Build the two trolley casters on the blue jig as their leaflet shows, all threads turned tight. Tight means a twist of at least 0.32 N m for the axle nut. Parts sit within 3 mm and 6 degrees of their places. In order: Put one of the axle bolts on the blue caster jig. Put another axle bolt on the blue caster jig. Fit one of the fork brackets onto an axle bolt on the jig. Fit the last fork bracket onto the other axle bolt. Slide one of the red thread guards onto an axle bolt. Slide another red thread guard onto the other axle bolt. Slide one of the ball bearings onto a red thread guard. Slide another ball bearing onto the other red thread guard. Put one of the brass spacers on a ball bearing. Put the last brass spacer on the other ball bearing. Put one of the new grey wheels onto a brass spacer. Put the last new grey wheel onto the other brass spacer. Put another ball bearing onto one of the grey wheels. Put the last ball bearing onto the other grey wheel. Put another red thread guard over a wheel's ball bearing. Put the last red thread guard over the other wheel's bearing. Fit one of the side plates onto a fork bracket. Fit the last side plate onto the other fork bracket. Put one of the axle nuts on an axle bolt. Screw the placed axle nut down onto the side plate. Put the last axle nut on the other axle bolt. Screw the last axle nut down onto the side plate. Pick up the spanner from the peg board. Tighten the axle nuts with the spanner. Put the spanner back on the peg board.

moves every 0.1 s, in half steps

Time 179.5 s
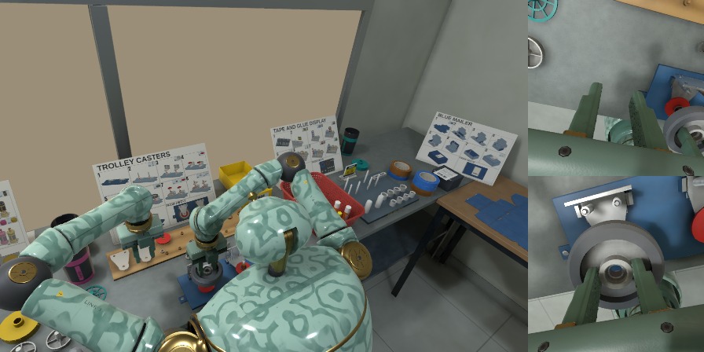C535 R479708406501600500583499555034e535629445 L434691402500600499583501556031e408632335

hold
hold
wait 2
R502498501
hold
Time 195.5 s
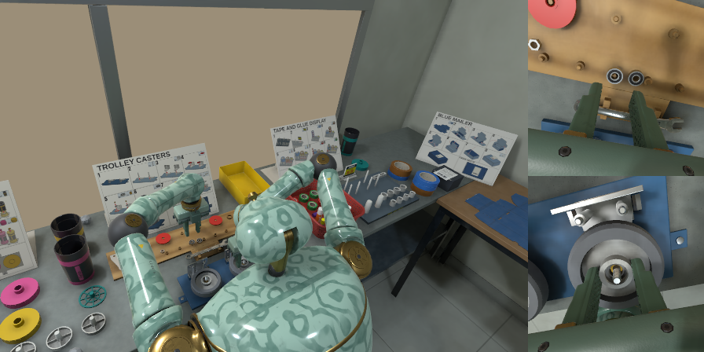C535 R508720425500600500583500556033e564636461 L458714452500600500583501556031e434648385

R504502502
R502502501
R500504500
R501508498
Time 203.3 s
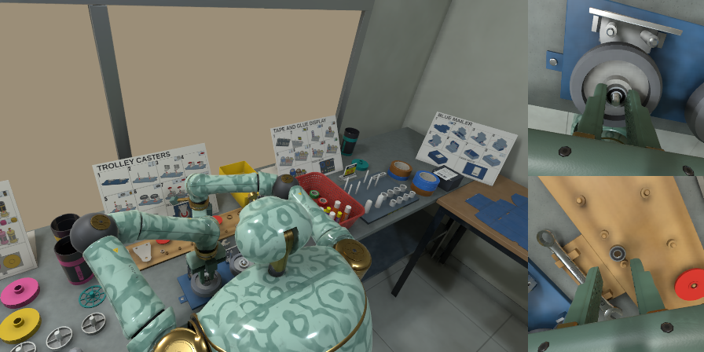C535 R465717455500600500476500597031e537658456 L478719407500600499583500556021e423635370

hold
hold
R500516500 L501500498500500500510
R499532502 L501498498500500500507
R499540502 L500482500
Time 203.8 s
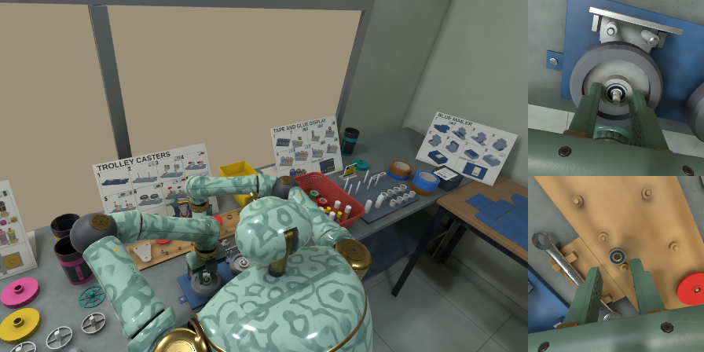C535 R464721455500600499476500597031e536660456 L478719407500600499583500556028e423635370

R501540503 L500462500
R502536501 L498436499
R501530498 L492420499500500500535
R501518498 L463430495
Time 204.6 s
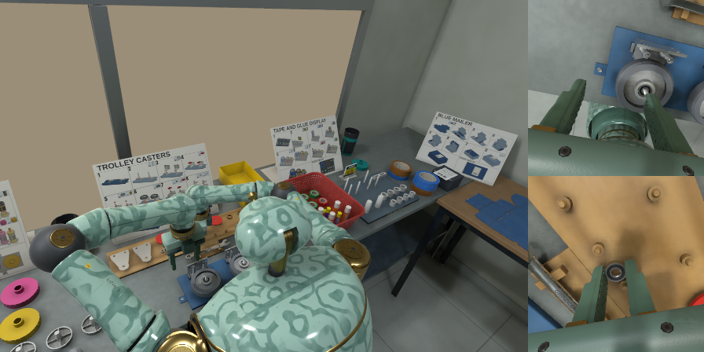C535 R464730456500600500476500597020e536665456 L460697405501600500583500556063e415627350

L405476488
L408478487
L413480489
L434484491
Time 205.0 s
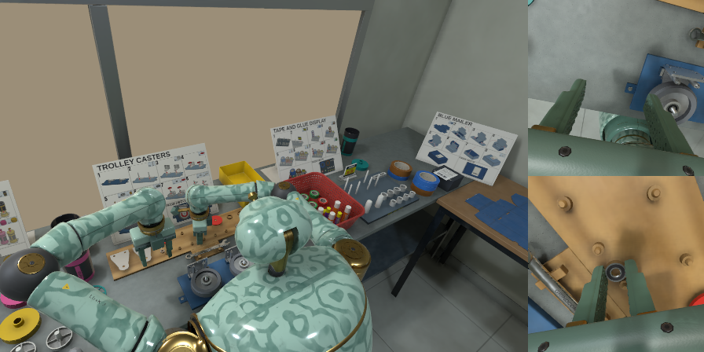C535 R464730456500600500476500597020e536665456 L440692402501600500583500556063e409631337

R500500500 L457490495
L477494497
hold
hold
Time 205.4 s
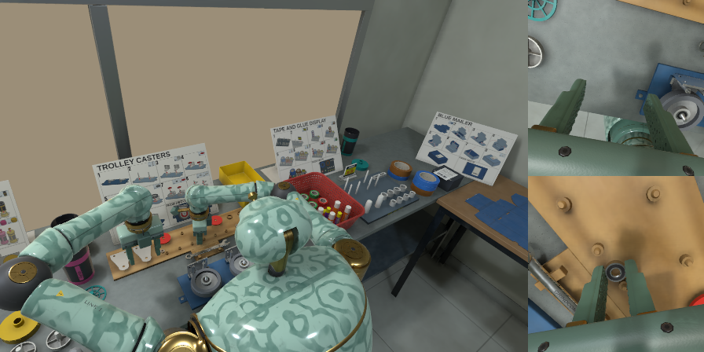C535 R464730456500600500476500597020e536665456 L434691402500600499583500556063e408631335

hold
R501482498 L498506514
R501462498 L497514533
R502440501 L499524554
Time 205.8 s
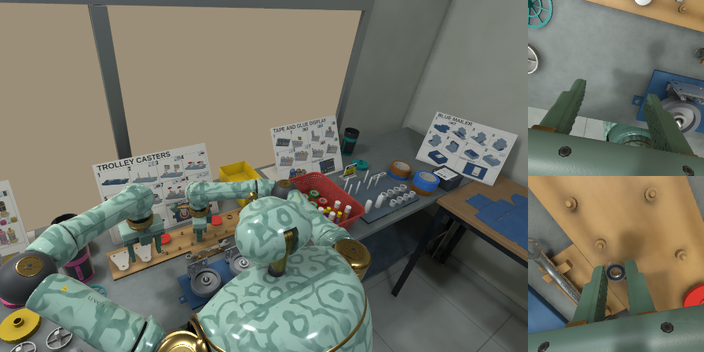C535 R464725456500600500476500597020e536663457 L434693407500600499583501556063e408632338

R504424500 L499530569
R515418489500506500500 L496534581
R532422477500516500500 L494536585
R550450465500538500500 L495536587
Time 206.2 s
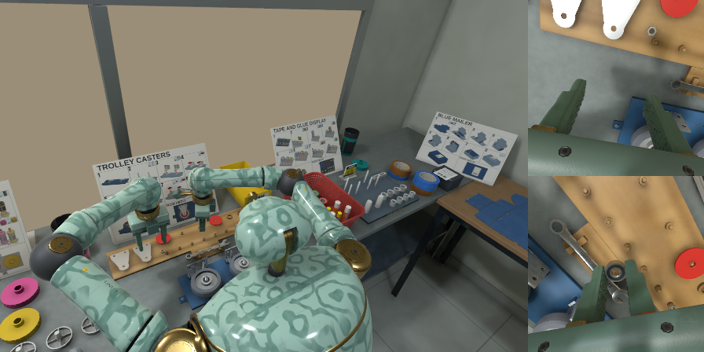C535 R469708453499600500485499599020e540652458 L433701424500600498583501556063e412636354

R562478457498556499500 L495536587
R573496451496564498500 L495536587
R582500446496568498500e558450507 L494538585
R586502441498568499500 L496538581
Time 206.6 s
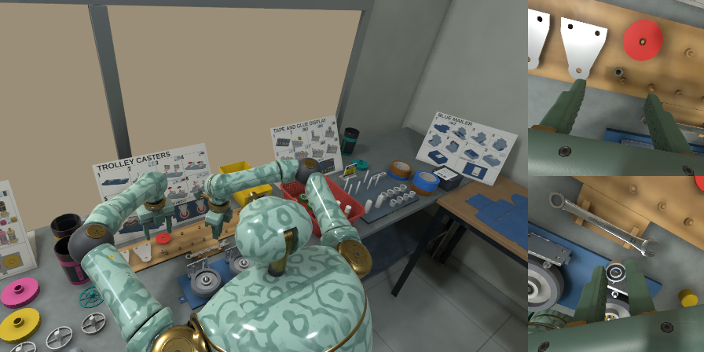C535 R485707442499600500533500594020e553642460 L431709443500600498583501556063e420645371

R586502441498568499500 L495536572
R585502443498568499500 L496530555
R581502443498566499500 L498520536
R565504454498556499500 L499508517
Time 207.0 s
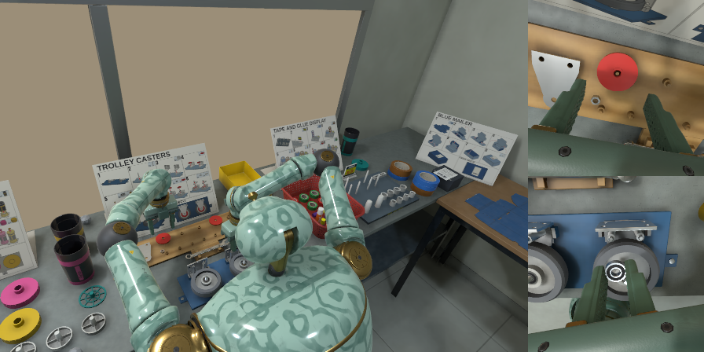C535 R502707430499600501574500567020e564631459 L431715454500600499583501556063e428653382

R546508468496542498500 L499502506
R528520479497524497500 L499500502
R516528487
R509520493
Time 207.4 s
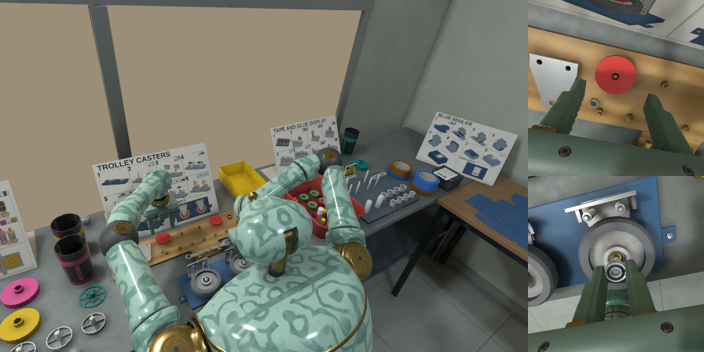C535 R508712426501600500583500556020e566630458 L431715454500600499583501556063e429653382

R503506497
hold
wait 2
R501504498
R502508496
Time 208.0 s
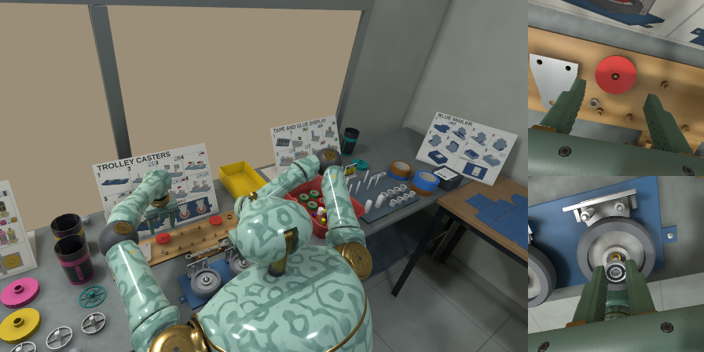C535 R508713426500600500583500556020e566630459 L431715454500600499583501556063e429653382

R502510496
R501510498
R501510498
R501510498
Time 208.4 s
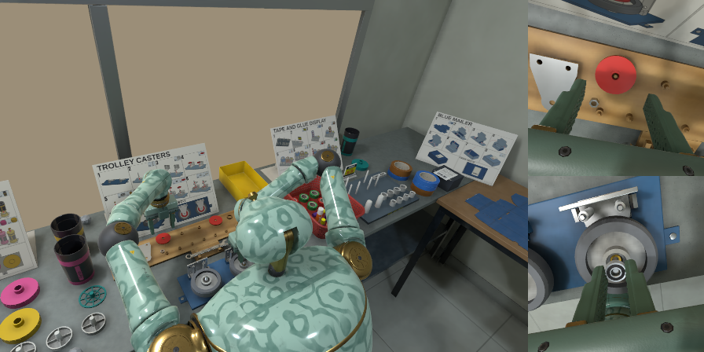C535 R508715426500600500583500556020e565632459 L431715454500600499583501556063e429653382

R500510500
R500510500
R501510498
R501510498
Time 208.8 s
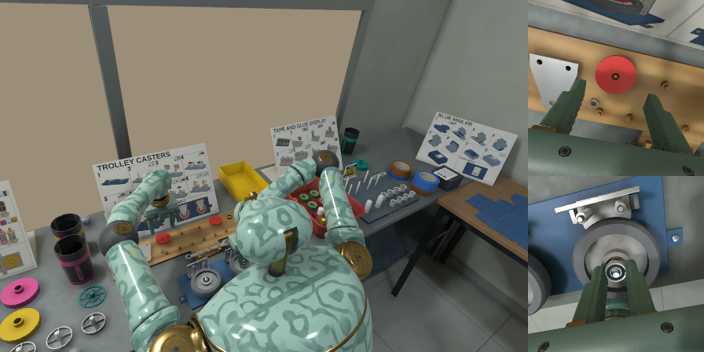C535 R508718425500600500583500556020e564633460 L431715454500600499583501556063e429653382

R499508502
R499506502
R499502497
R500500496
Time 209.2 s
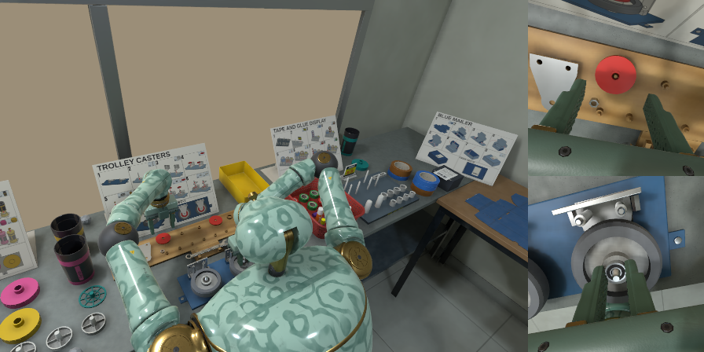C535 R508719426500600500583500556020e564634460 L431715454500600499583501556063e429653382

R503502497
hold
R504502502
hold
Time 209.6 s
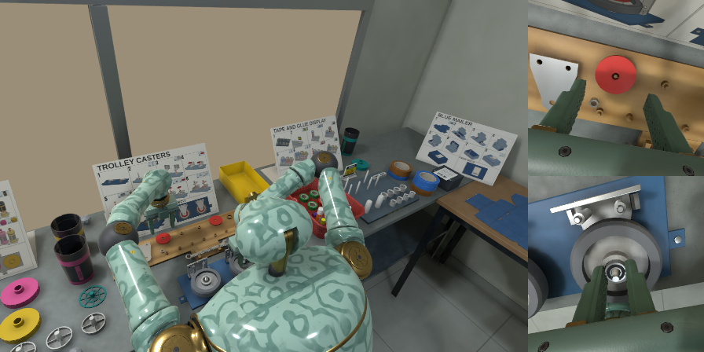C535 R508719426500600500583500556020e564634460 L431715454500600499583501556063e429653382

R500504500
hold
hold
hold
R500500500
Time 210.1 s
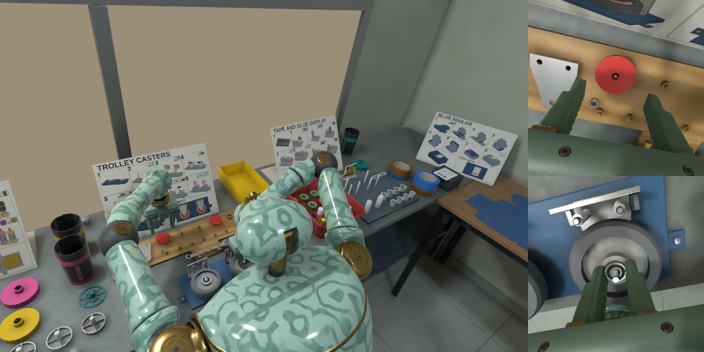C535 R508720426500600500583500556020e564634460 L431715454500600499583501556063e429653382

hold
hold
hold
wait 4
R501500498500500500510 L498516499
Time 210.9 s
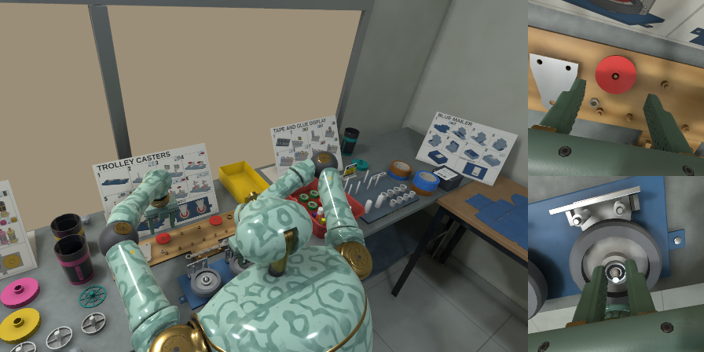C535 R508720426500600500583500556020e564634460 L431715454500600499583501556063e429653382

R501496498500500500508 L497532501
R500480500 L497540501
R497462501502500501533 L498540499
R488448517 L501536498
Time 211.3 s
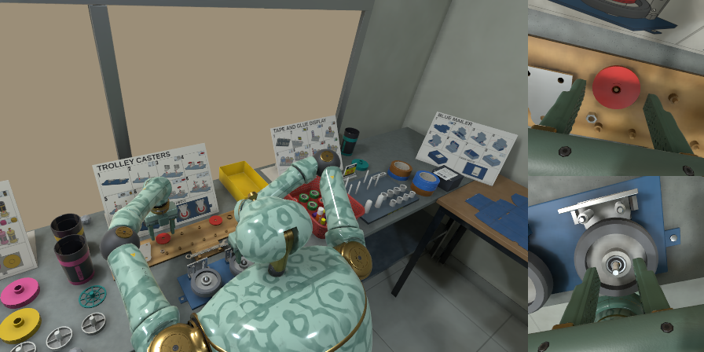C535 R508714426500600500583500556052e565632459 L430724454500600499583501556063e429658383

R478444541 L501530498
R465466568 L500518500
R453490584 L500506500500500500460
R451502590 L500500500500500500460
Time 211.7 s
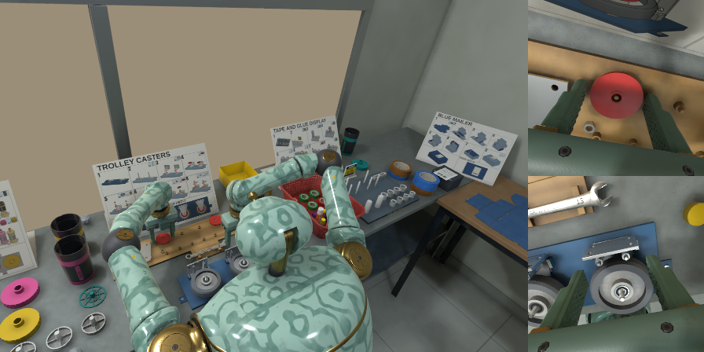C535 R499708442500600500583500556063e566632459 L430727454500600499583501556053e429661383

R450504592 L500498500500500500460
R450504592 L503498499500500500490
R448506591 L503498499500500500490
R447508593 L501498498500500500490
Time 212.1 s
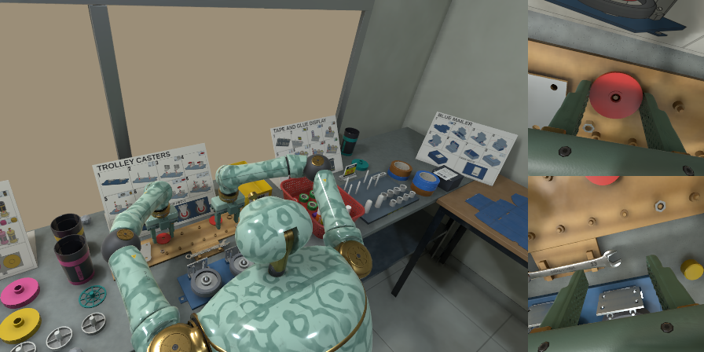C535 R488709462500600499583500556063e560638461 L430727454500600499583501556053e429661383

R450510592
R452518586
R455526579
R466528559
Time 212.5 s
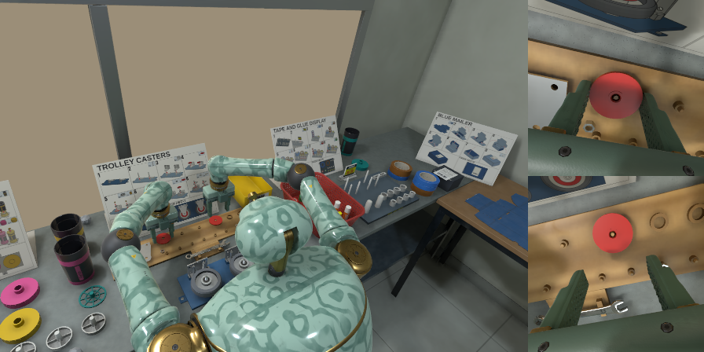C535 R478714480501600499583500556063e548647460 L430727454500600499583501556053e429661383

R479524539
R490512519
hold
hold
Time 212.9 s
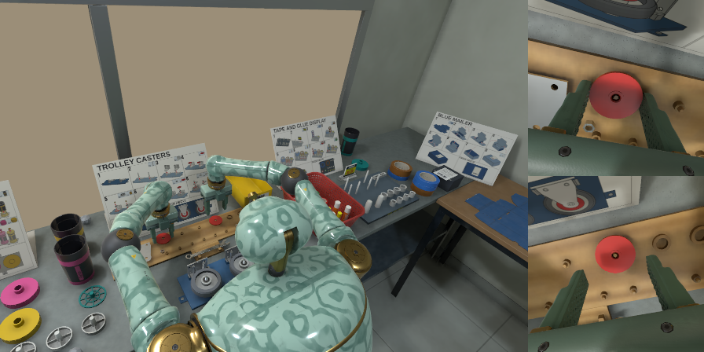C535 R476716484500600500583500556063e543652459 L430727454500600499583501556053e429661383

R501500498
L500496500
L500484500
L500466500
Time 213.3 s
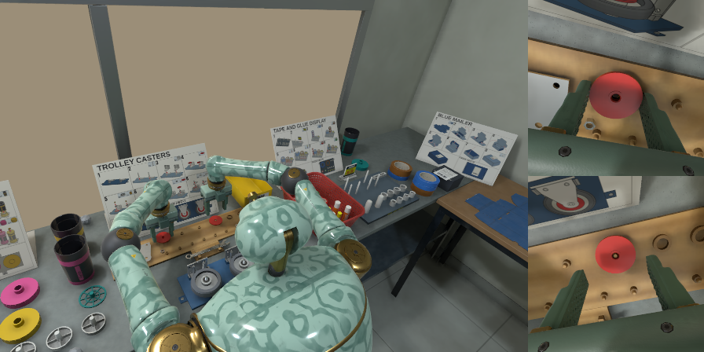C535 R476716484500600500583500556063e544652459 L430725455500600499583501556053e429660383

L501448498
L504434495
L515424485
L528426471e486442472
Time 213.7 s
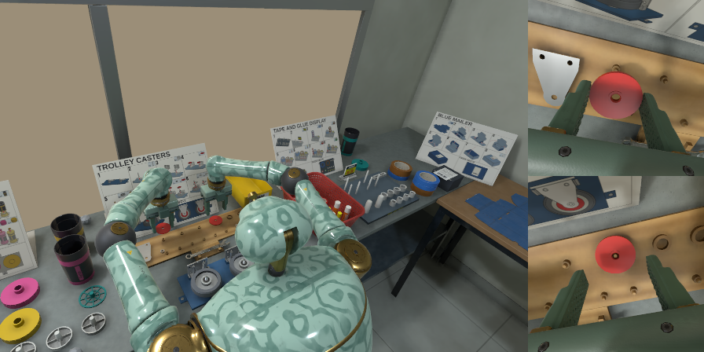C535 R476716484500600500583500556063e544652459 L432711453500600500583501556053e428652381

L546452452500500500500e477444462
L564480436
L572496428
L573500427
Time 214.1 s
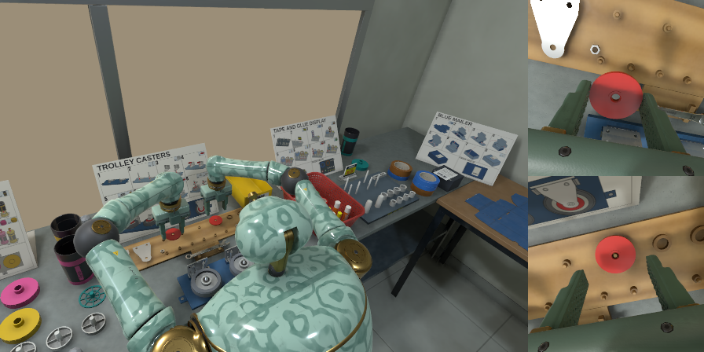C535 R476716484500600500583500556063e544652459 L446707439499600500583501556053e422642372

L573500427
L573500427
L574500427
L574500429
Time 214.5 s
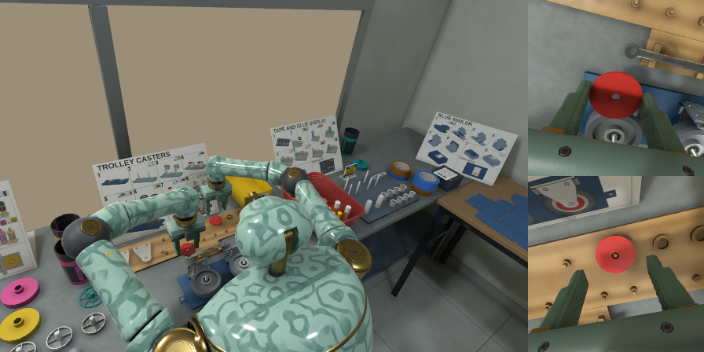C535 R476716484500600500583500556063e544652459 L461707424499600500583501556053e420636367

L574500429
L571502430
L561504439
L550508449
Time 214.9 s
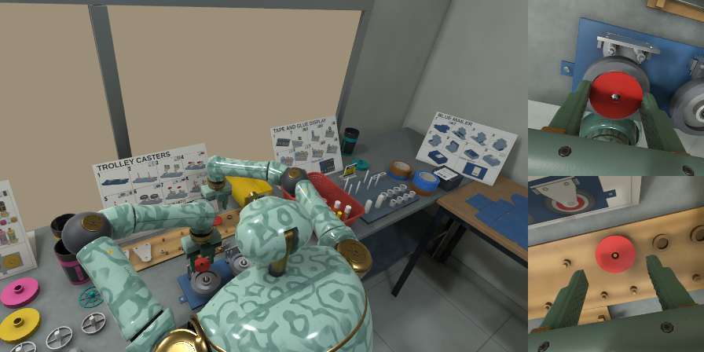C535 R476716484500600500583500556063e543652459 L475708410499600500583501556053e423631366

L533518468
L518526484
L507518494
hold
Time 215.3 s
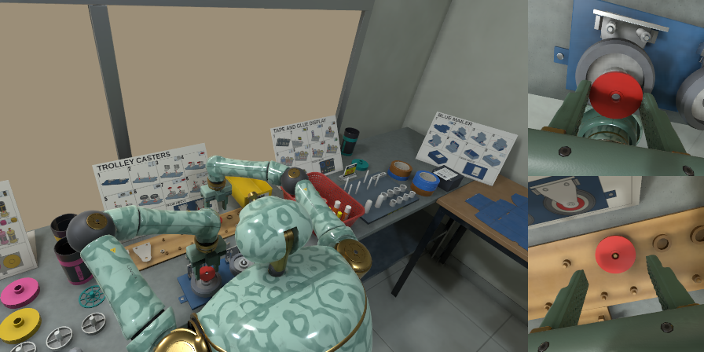C535 R476716484500600500583500556063e544652459 L479712407500600499583500556053e424631368

L501500498
hold
hold
L501504498
